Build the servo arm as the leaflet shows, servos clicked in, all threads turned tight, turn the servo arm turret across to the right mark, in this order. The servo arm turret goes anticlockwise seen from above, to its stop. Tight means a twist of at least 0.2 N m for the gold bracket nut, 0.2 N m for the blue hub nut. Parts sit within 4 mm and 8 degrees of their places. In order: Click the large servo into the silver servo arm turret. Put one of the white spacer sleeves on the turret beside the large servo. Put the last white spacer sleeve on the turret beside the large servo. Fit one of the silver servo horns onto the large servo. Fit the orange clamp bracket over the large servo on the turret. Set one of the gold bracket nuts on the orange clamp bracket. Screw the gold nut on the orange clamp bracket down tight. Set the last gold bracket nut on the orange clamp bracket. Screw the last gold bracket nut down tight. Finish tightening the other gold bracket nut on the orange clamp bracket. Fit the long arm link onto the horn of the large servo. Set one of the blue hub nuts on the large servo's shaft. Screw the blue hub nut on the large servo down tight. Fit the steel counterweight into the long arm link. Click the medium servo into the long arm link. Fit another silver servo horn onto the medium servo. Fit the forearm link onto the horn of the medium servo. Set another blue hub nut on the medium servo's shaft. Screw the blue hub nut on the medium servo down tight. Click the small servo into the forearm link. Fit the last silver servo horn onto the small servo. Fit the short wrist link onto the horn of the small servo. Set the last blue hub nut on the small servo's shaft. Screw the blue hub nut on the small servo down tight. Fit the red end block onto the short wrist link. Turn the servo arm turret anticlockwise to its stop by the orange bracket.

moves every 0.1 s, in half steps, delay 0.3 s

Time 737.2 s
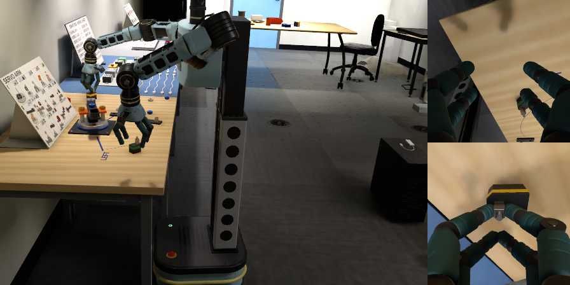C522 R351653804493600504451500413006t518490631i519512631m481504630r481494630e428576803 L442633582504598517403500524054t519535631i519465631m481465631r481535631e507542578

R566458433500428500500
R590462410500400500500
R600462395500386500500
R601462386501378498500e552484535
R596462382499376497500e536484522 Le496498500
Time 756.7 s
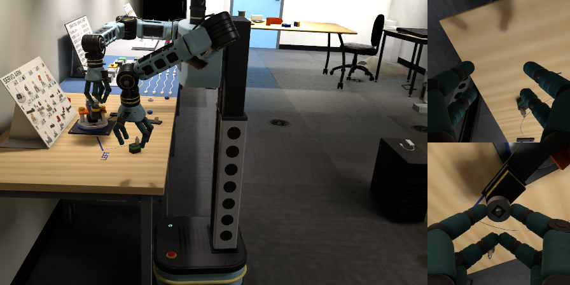C522 R395627667507600496545500589022t519481631i519519631m481506626r481493626e410566743 L442633582504598517403500524054t519535631i519465631m481465631r481535631e507542578

R503512504
hold
hold
R501500503
hold
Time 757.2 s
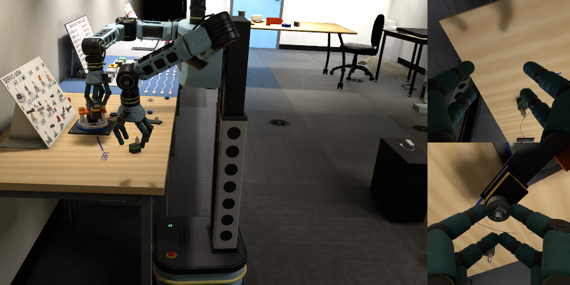C522 R395630667507600496545500589022t519481631i519519631m481506626r481493626e409568743 L442633582504598517403500524054t519535631i519465631m481465631r481535631e507542578

hold
Rt500506499i500491498m500499500r500501500
Rt500499500i500499500m500501500r500501500
Rt500498500i500502500m500502500r500498500
Rt500496500i500504500m500504500r500496500
Rt500493500i500508500m500512502r500488502
Rt500493500i500507500m500514503r500485503
Rt500497500i500504500m500513503r500487503
R504496502m500509502r500491502
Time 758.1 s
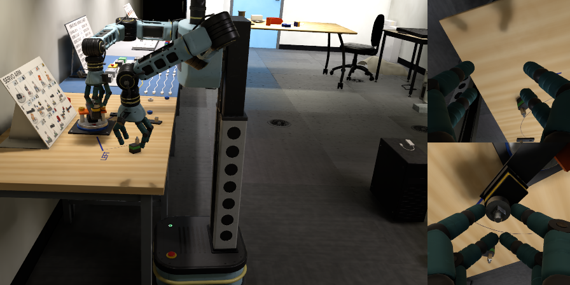C522 R395631667507600496545500589027t518478631i519521631m481509627r481491627e410568743 L442633582504598517403500524054t519535631i519465631m481465631r481535631e507542578

R504492502t500501500m500506502r500494502
R504484502m500504501
R501474503
R501466503
R501470503
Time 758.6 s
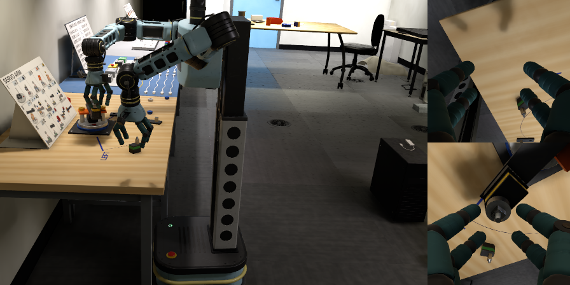C522 R395631667507600496545500589039t518472631i519527631m481525630r481475630e409568743 L442633582504598517403500524054t519535631i519465631m481465631r481535631e507542578

R504480502
hold
hold
hold
hold
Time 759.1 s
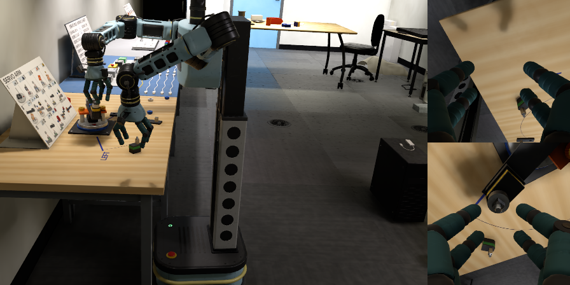C522 R395625667507600496545500589038t518473631i519527631m481527631r481474631e410565743 L442633582504598517403500524054t519535631i519465631m481465631r481535631e507542578

R491488520500514500500t500496500i500504500m500505500r500495500
R479478543500532500500
R464472574500560500500
R456476601502582501500
R455494621504602502500e503478607
R459512635504616502500
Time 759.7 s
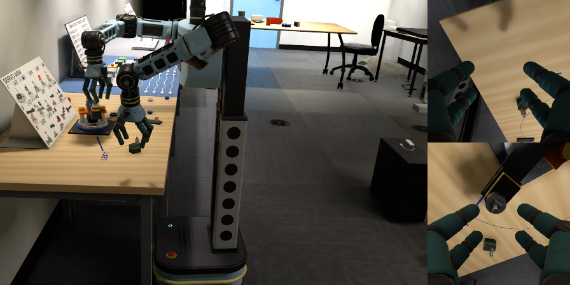C522 R393624669507600496551500586043t518470631i519530631m481530631r481471631e409564746 L442633582504598517403500524054t519535631i519465631m481465631r481535631e507542578

R472526640504624500500
R485532640504628500500
R503534636505630498500
R518538630505630498500
R539550624504626497500
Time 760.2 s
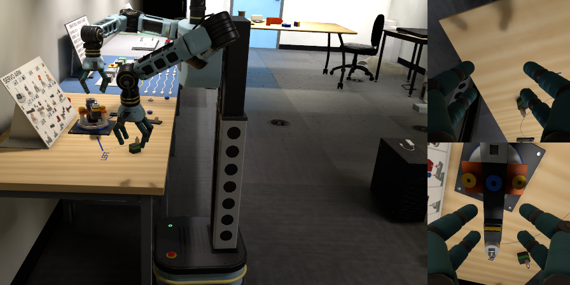C522 R384623692502600494594500533046t518469631i519531631m481531631r481469631e410561767 L442633582504598517403500524054t519535631i519465631m481465631r481535631e507542578

R557566617504622497500
R576578612505622496500e553522590
R587582607503622495500e559526584
R596580600503616495500e563528580
R600576589501606494500
